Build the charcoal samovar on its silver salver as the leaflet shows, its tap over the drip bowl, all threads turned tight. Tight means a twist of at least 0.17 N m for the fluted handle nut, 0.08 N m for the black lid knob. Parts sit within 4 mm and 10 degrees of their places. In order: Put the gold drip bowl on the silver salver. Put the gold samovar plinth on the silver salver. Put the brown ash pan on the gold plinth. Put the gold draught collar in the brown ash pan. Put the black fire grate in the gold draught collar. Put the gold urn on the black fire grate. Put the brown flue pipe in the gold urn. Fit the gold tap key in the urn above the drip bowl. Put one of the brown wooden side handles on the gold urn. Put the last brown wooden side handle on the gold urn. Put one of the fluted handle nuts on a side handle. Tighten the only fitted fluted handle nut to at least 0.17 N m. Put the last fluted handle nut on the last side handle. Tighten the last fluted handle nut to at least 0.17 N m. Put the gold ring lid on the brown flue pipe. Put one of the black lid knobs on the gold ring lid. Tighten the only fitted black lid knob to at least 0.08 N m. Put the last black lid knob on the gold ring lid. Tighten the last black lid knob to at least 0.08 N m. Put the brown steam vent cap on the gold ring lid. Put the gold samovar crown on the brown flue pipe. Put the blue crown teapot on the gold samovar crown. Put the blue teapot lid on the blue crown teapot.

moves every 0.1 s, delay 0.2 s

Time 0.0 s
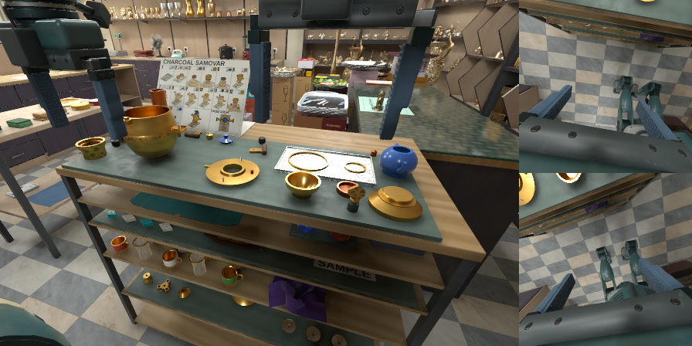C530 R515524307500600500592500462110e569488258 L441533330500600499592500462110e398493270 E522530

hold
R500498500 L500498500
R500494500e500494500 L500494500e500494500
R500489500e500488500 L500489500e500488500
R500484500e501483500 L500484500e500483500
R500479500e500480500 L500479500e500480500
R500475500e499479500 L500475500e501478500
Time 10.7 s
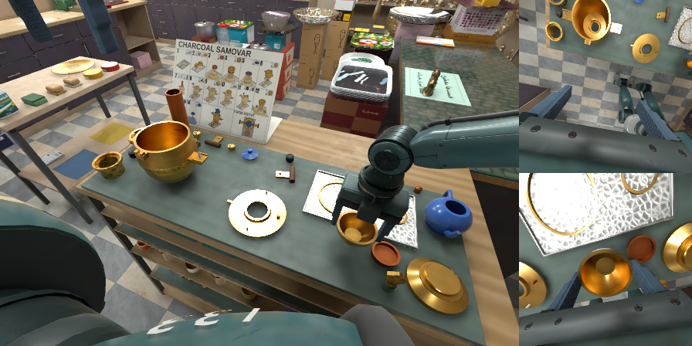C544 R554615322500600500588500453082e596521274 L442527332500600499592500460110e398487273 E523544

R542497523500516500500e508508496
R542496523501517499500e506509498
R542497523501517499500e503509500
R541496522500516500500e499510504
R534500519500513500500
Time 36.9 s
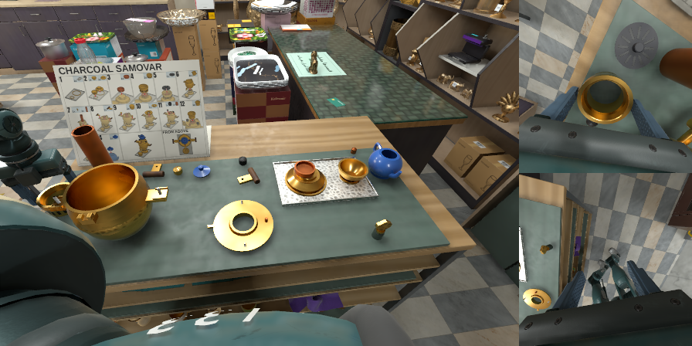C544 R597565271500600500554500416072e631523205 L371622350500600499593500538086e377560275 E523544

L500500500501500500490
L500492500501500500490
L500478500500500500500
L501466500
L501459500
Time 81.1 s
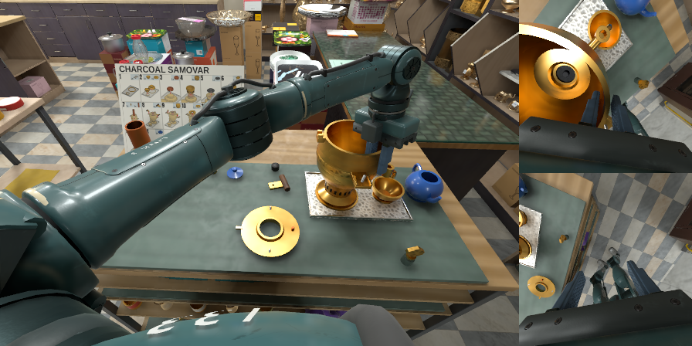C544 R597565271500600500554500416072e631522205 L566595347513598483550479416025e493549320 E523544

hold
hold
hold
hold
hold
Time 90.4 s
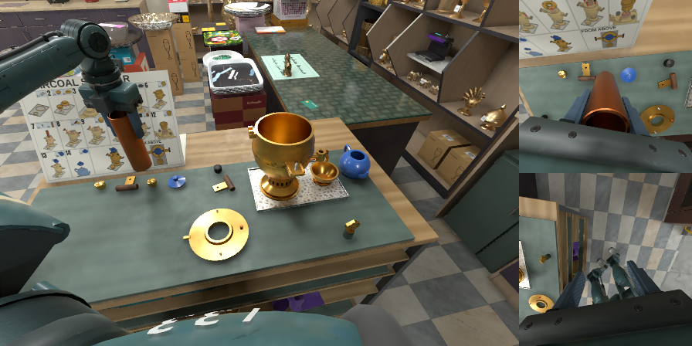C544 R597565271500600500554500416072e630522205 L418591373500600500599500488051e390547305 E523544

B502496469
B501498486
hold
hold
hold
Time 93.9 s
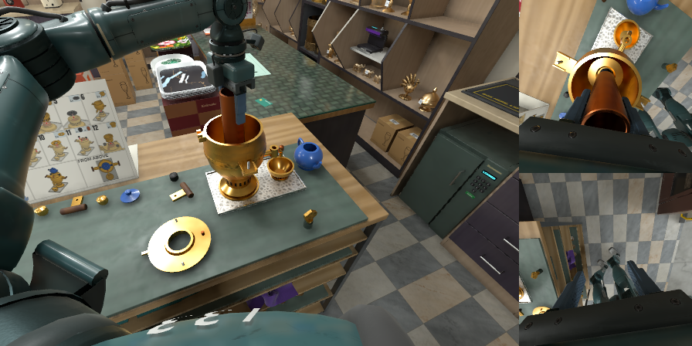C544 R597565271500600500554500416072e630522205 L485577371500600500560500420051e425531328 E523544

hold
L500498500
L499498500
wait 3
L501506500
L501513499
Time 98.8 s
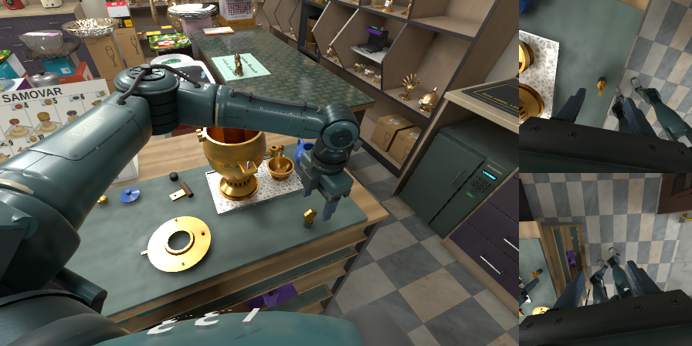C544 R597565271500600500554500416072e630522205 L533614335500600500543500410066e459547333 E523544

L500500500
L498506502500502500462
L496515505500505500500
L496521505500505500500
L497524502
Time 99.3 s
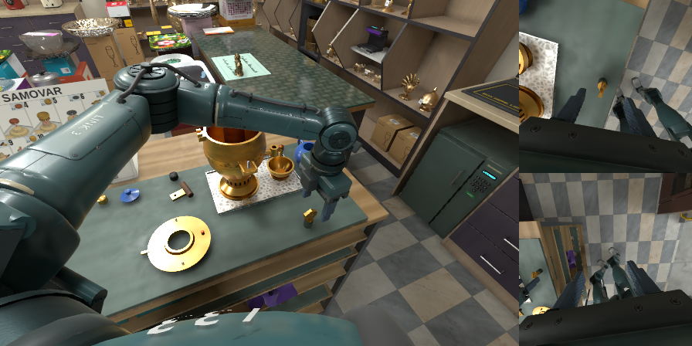C544 R597564271500600500554500416072e630522205 L533616336500600500541500409061e459546333 E523544

L499519500
L500508500
hold
L500500500
hold
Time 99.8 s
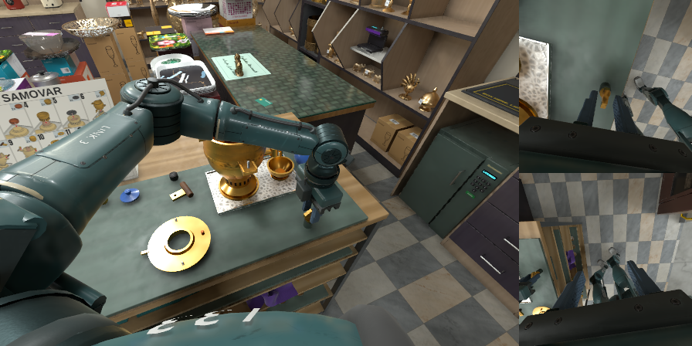C544 R597564271500600500554500416072e630522205 L532625337500600500538500407028e459551332 E523544

L500500500500500500472
hold
hold
hold
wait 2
L500491500
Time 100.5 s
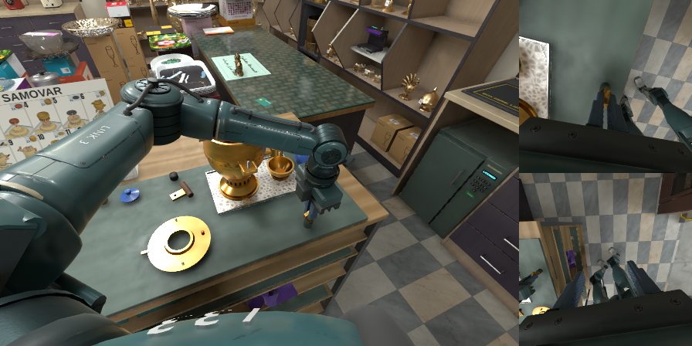C544 R597564271500600500554500416072e630522205 L532625337500600500538500407007e459551332 E523544

L500477500
L498465505500495500500
L494460513500487500500e493478502
L489462524500477500500e490479502
L484469535500466500500e489485501
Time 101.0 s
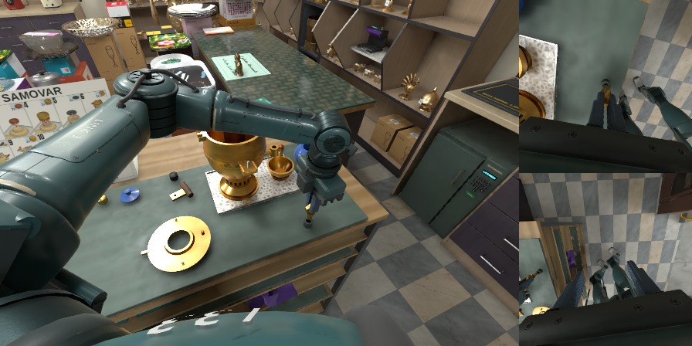C544 R597564271500600500554500416072e630522205 L531616337500600500541500409007e458547333 E523544

L480474543500459500500e487487500
L479475545500457500500
L480474545500457500500
L480474544501457500500
L479476544501457500500
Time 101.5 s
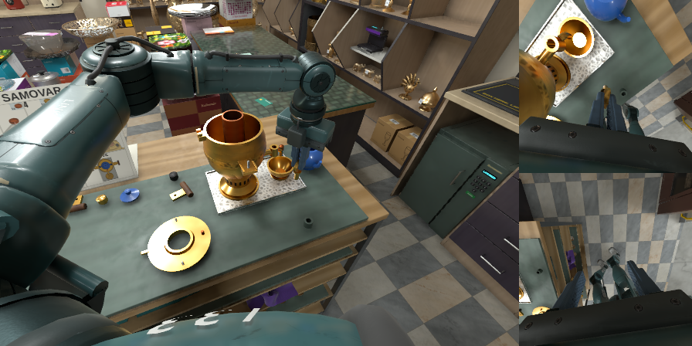C544 R597564271500600500554500416072e630522205 L522598357500600500587500452007e452538333 E523544

L479478545501457500500e507489499
L484490536501465500500e509493499
L491509521501479500500
L495518510501490500500
hold
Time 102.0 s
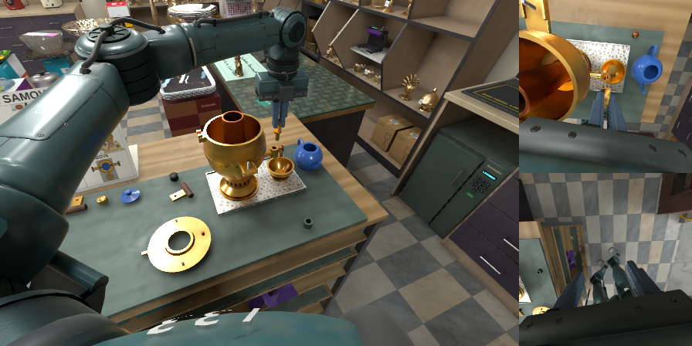C544 R597565271500600500554500416072e630522205 L512588380500600499596500528007e454534333 E523544

L500502500
hold
hold
L500500500
L500501500
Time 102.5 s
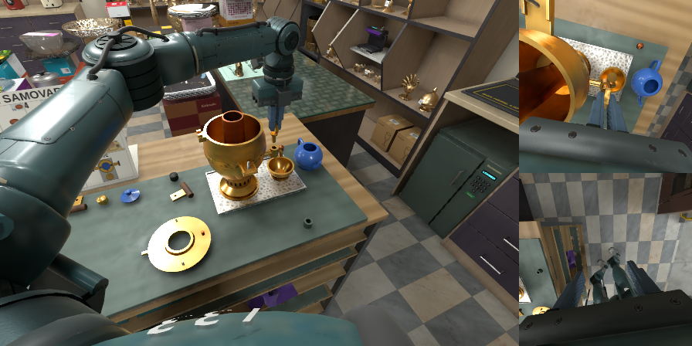C544 R597565271500600500554500416072e630522205 L511592383500600500593500536007e454537333 E523544

L501505498
L502510496499501500500
L501514497
L501516499
L500517500
L500516500
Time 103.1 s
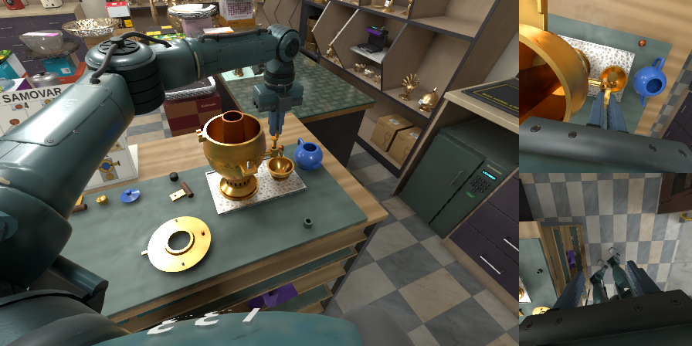C544 R597565271500600500554500416072e630522205 L511596381500600499594500535007e454539333 E523544

L500510500
hold
hold
hold
L500500500500500500513
hold
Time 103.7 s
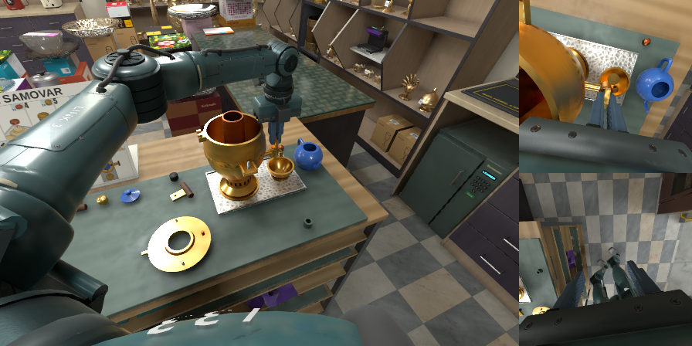C544 R597565271500600500554500416072e630522205 L511602381500600499593500535007e454542333 E523544

hold
hold
L500499500
L500492500
L500484500
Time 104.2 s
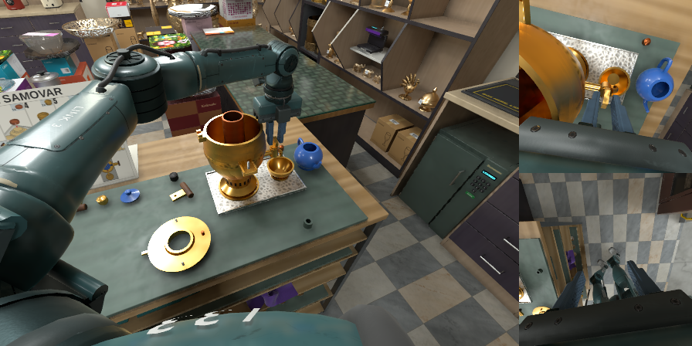C544 R597565271500600500554500416072e630522205 L511602381500600499593500535020e454542333 E523544

L500481500
L500484500
L500491500
hold
hold
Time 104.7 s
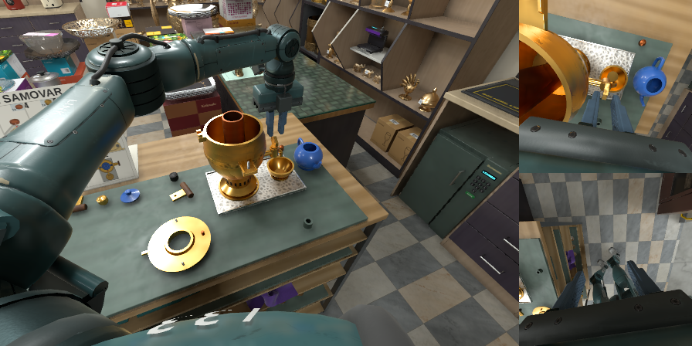C544 R597565271500600500554500416072e630522205 L511595381500600499594500535020e454539333 E523544

hold
hold
L500501500
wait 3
L500486500500500500540e500490499
L499470500500500500540e501483499
L497460499500501500540e499481498
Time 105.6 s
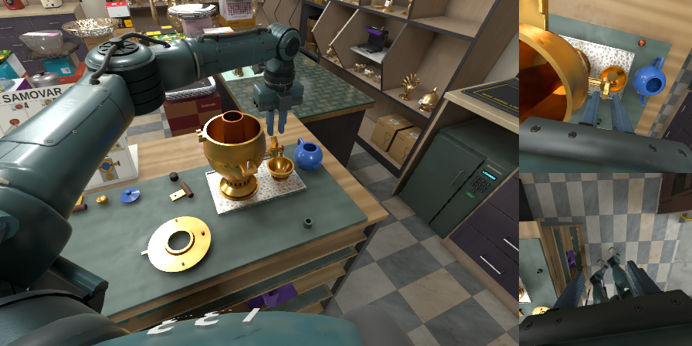C544 R597565271500600500554500416072e630522205 L511595381500600499594500535020e454538333 E523544

L493458498501504500540e495479498
L483460497501509500532
L473465495501515501500
L462477492502520501500
L454489490503525500500
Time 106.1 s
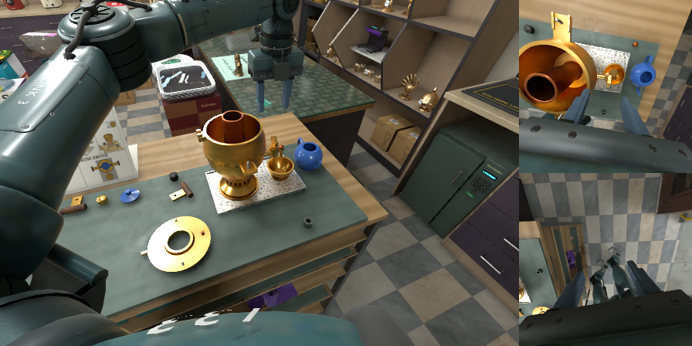C544 R597565271500600500554500416072e630522205 L507574381500600501596500528057e450528332 E523544

L451500489503527500500
L450506489503528500500
L450508489503528500500e447508481
L450509489503528499500e449509477
L450510489503528499500
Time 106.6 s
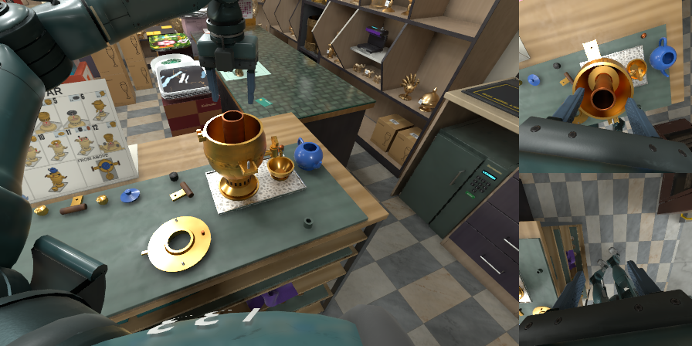C544 R597564271500600500554500416072e630522205 L483569375502600507598500482071e423528327 E523544

L452513489503527499500
L456519490502525499500
L462527491501522499500
L471534493501517499500
L479540495501512499500
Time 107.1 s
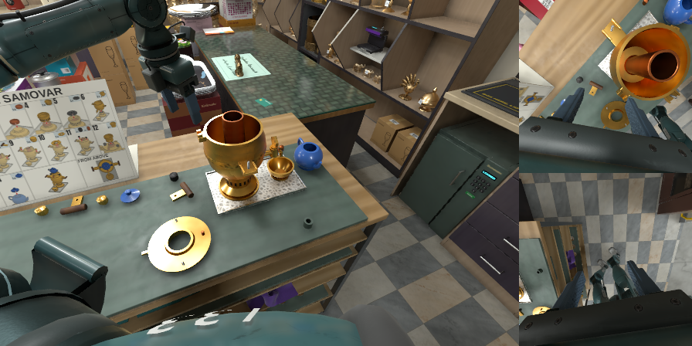C544 R597565271500600500554500416072e630522205 L456576369509599511576500435071e398535312 E523544

L487542497501508499500
L494543498
L498544499500501500500
L499544500
L500543500e503505505
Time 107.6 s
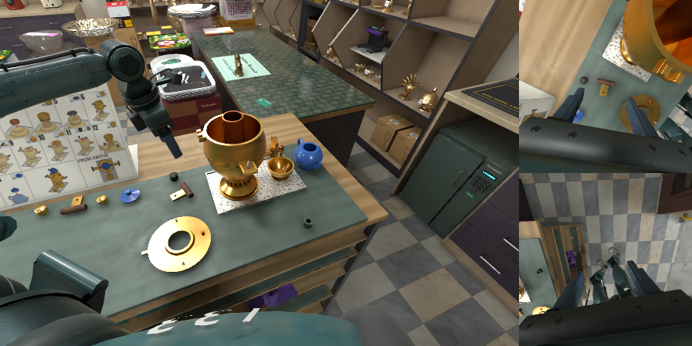C544 R597565271500600500554500416072e630522205 L446598366514598511561500421071e389542304 E523544

L500542500e505504506
L501536500
L500530499
L500517499
hold
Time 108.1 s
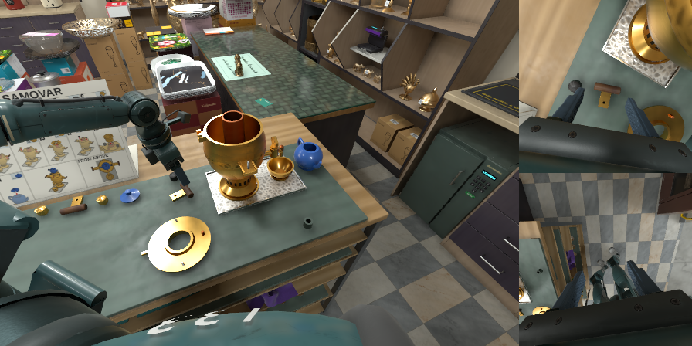C544 R597565271500600500554500416072e630522205 L445621366514599511561500421071e391545306 E523544

hold
hold
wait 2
L500499501
hold
hold
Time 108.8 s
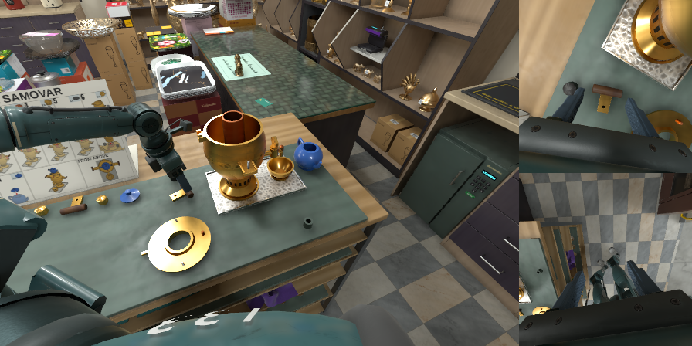C544 R597565271500600500554500416072e630522205 L445625366514599511561500421071e392546307 E523544

hold
L502509499
L504519498
L504523499
L504521501
L502513501
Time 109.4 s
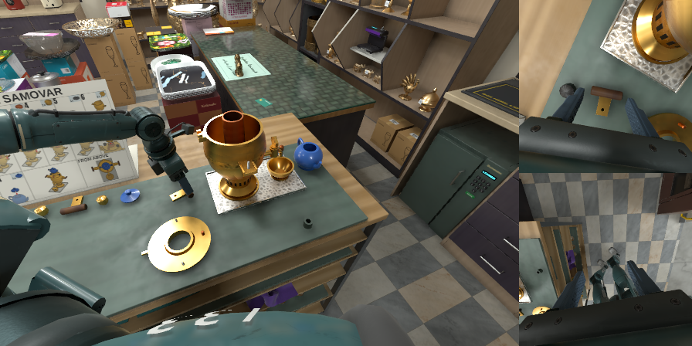C544 R597565271500600500554500416072e630522205 L446629366514599511562500421071e393547308 E523544

hold
hold
hold
L500500500500500500460
L500500500500500500460
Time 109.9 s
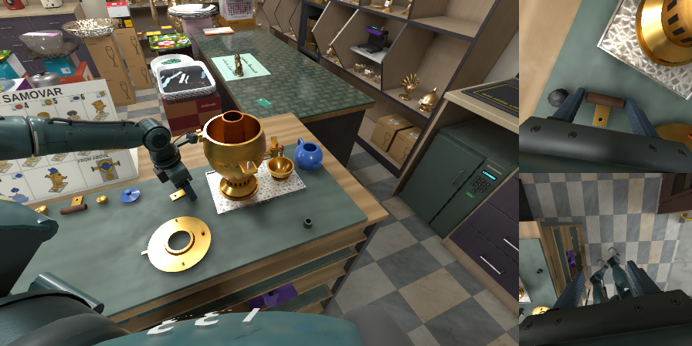C544 R597565271500600500554500416072e630522205 L447635366513599511562500421071e395549310 E523544

L500500500500500500460
L500500500500500500490
L499492499500499500490
L497479498500499500490
L496467497
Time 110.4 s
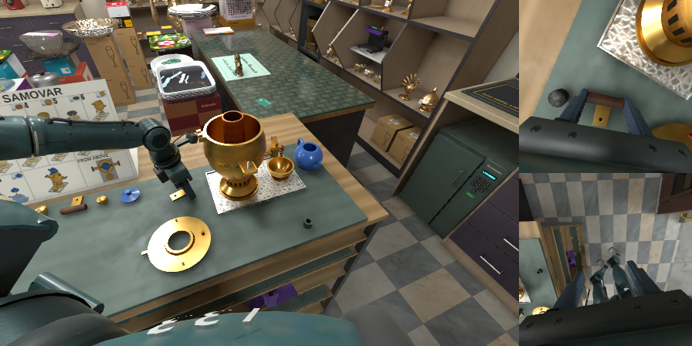C544 R597565271500600500554500416072e630522205 L447635366513599511562500421059e395549310 E523544

L494461496
L494459496
L495459496
L496458498499499500500
L497457501499497500500
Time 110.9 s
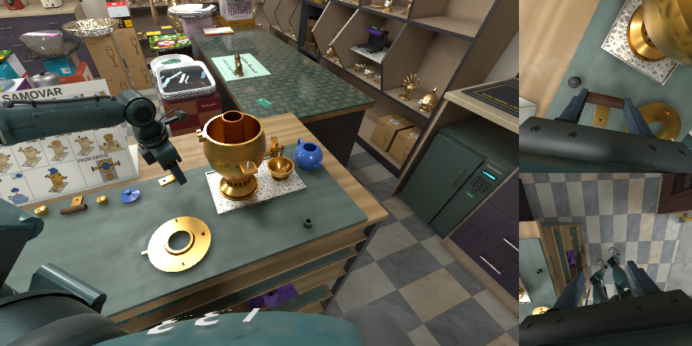C544 R597565271500600500554500416072e630522205 L445615364514598511562500422059e390545304 E523544

L501459509500493500500
Re500500500 L507462519500489500500e511490514
L514469529500485500500e520487523
L519478537500481500500e528490530
L522486542501478500500e534492532
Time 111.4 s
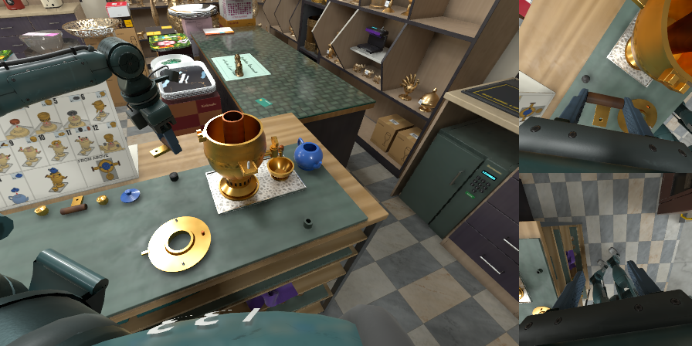C544 R597565271500600500554500416072e631522205 L446593370512598512572499430059e390541304 E523544

L524492544501477501500
L525493545501474500500
L525493545501470500500
L524492542501465500500
L525490538502459500500
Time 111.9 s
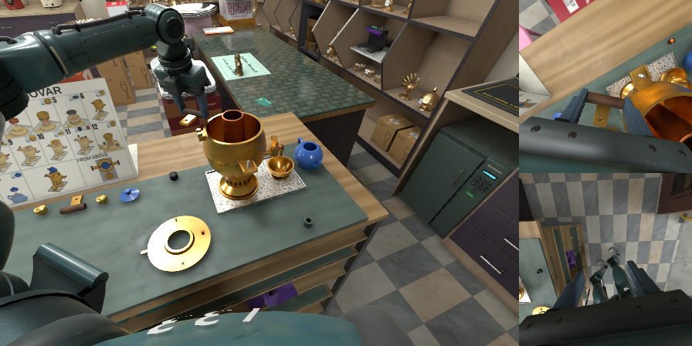C544 R597564271500600500554500416072e630522205 L458586393506599515595499469059e410536322 E523544

L522492531502461500500
L515500521501470501500
L509505513501481501500
L503504506501492500500
hold
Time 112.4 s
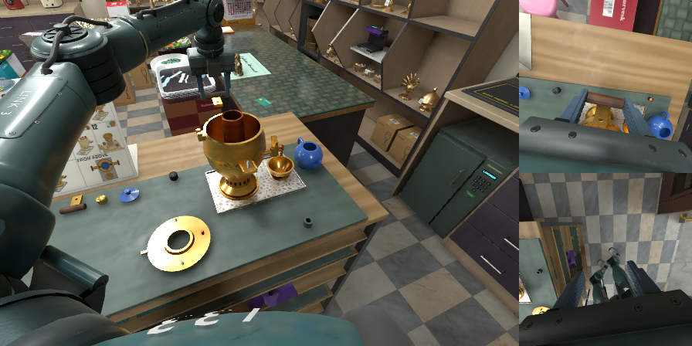C544 R597564271500600500554500416072e630522205 L469583410494599516595500533059e440534332 E523544

L499500500
hold
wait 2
L500501500
hold
L500500500
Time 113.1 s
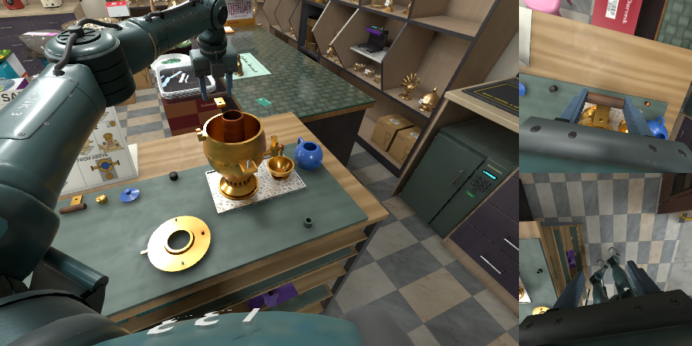C544 R597564271500600500554500416072e630522205 L470584410494599516593500536059e444535333 E523544

hold
hold
L502501495
L504503490499500500500e490496500
L504504489
L504504490499501500500
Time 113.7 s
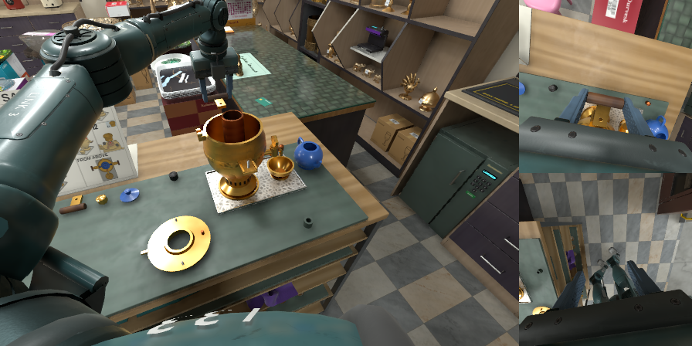C544 R597564271500600500554500416072e630522205 L470585409494599516593500536059e442535333 E523544

L503506494
L501505498
L499505500
L499505501
L500507501
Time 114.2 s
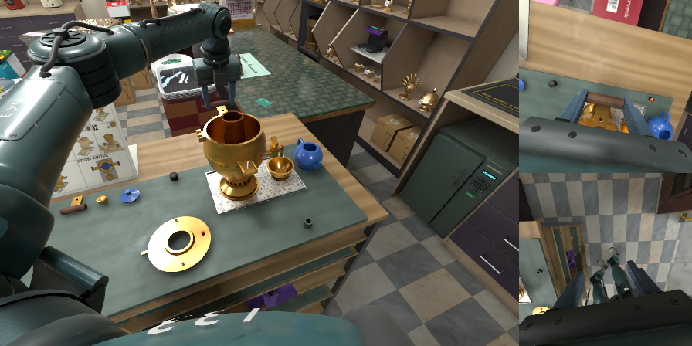C544 R597565271500600500554500416072e630522205 L472588406494599515593501535059e439535332 E523544

L500508500
L500509500
L500509500
L500505500
L500501500
